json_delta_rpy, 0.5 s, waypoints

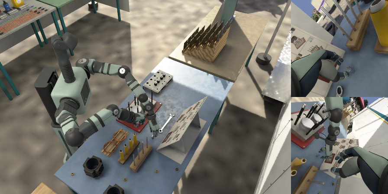R 503 -200 282, 11 -9 -99, 68 74 1, 22, tips 13 22 104, 20 57 105, 5 57 105, -8 34 55. L 584 -112 62, -3 -5 -100, -53 85 -3, 31, tips 12 -18 104, 20 -61 105, 6 -61 105, -8 -34 55. Base. Camera 619 -1018 1428, -6 67 -74, 100 8 -1

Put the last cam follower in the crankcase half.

{"right": {"position": {"x": 0.0, "y": -0.3, "z": -0.1}, "thumb": {"thumb_x": 0.1, "thumb_y": -0.5, "thumb_z": 0.0}, "index": {"index_x": 0.0, "index_y": -0.8, "index_z": 0.0}, "middle": {"middle_x": 0.0, "middle_y": 0.1, "middle_z": 0.0}, "ring": {"ring_x": 0.0, "ring_y": -0.1, "ring_z": -0.4}}, "left": {"position": {"x": -1.8, "y": -0.6, "z": -33.4}, "rotation": {"roll": -0.5, "pitch": 0.4, "yaw": 0.1}, "grip": 0.39, "thumb": {"thumb_x": 0.1, "thumb_y": 0.2, "thumb_z": 0.0}, "index": {"index_x": 0.0, "index_y": -0.1, "index_z": 0.0}, "middle": {"middle_x": 0.0, "middle_y": -0.1, "middle_z": 0.0}, "ring": {"ring_x": 0.0, "ring_y": -0.1, "ring_z": -0.2}}, "base": {"forward": -0.1, "left": 0.0, "turn_left": 0.0}}
